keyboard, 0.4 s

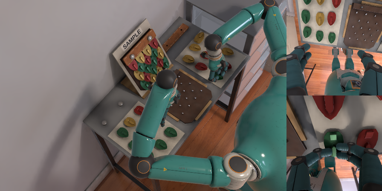R 221 1527 878, 18 97 -16, 64 1 77, 8, tips 0 -13 129, 12 12 130, -12 12 130. L -15 1333 628, 1 100 -1, 56 0 83, 116, tips 0 67 146, 12 -66 147, -12 -66 147. Base. Camera 1546, -8 88 46, 100 9 0

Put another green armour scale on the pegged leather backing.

R> a1 r25 s3 x8 thumb 0 3 -2 index 0 -4 -2 middle 0 -4 -2 L> a30 f54 s38 k2 e6 l3 x27 thumb 0 -7 0 index 0 13 0 middle 0 13 0
